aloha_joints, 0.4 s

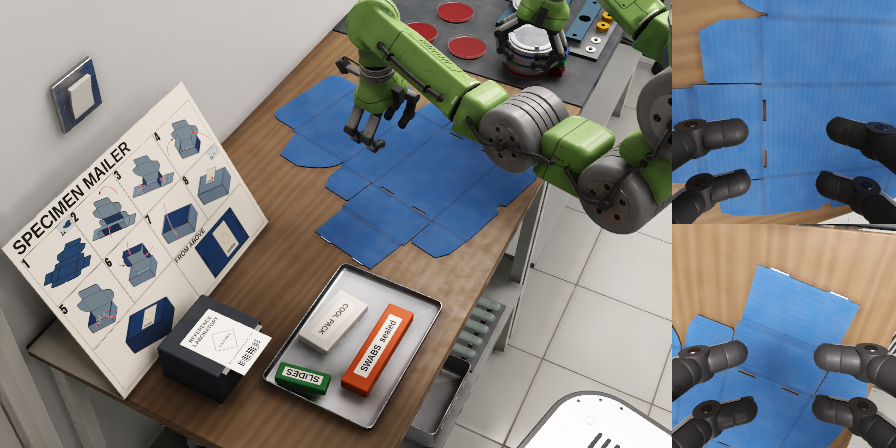R joints 11 -8 67 50 144 130 -77, 546 -243 134, 12 17 -98, -92 -35 -18, 39, tips 18 -30 137, 18 25 129, -18 25 129, -18 -25 129. L joints -6 18 54 29 146 124 -126, 607 102 131, 0 -16 -99, 0 -99 16, 46, tips 18 33 136, 18 -29 130, -18 -29 130, -18 29 130. Torso joints 800. Base. Camera -123 1032 1129, 46 -51 -72, -74 -67 0
[-0.102, 0.307, 0.947, 0.508, 2.551, 2.169, -2.199, 0.37, 0.018, 0.033, 0.136, 0.018, -0.029, 0.130, -0.018, -0.029, 0.130, -0.018, 0.029, 0.130, 0.199, -0.134, 1.171, 0.867, 2.516, 2.272, -1.336, 0.31, 0.018, -0.030, 0.137, 0.018, 0.025, 0.129, -0.018, 0.025, 0.129, -0.018, -0.025, 0.129, 0.800, 0.000, 0.000, 0.000]

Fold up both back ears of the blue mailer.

[-0.035, 0.418, 0.824, 0.465, 2.636, 2.094, -2.226, 0.26, 0.018, 0.029, 0.132, 0.018, -0.023, 0.128, -0.018, -0.023, 0.128, -0.018, 0.023, 0.128, 0.134, 0.114, 1.026, 0.666, 2.632, 2.159, -1.729, 0.30, 0.018, -0.031, 0.133, 0.018, 0.026, 0.129, -0.018, 0.026, 0.129, -0.018, -0.026, 0.129, 0.800, 0.000, 0.000, 0.000]
